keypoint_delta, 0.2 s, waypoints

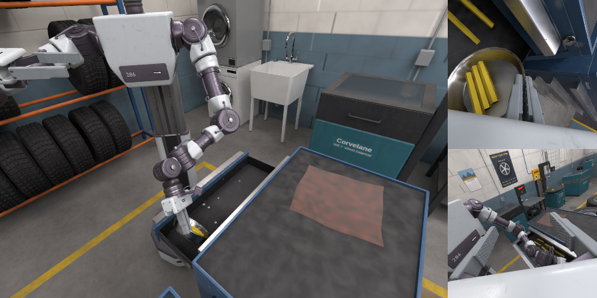R -361 99 498, 95 9 31, 30 6 -95, 104. L -144 623 398, 30 76 -57, -30 -50 -81, 4. Camera 768, -3 58 82, 100 4 0

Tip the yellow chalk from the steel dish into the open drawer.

R500499501500501500500501500 L514507515495493493489492484
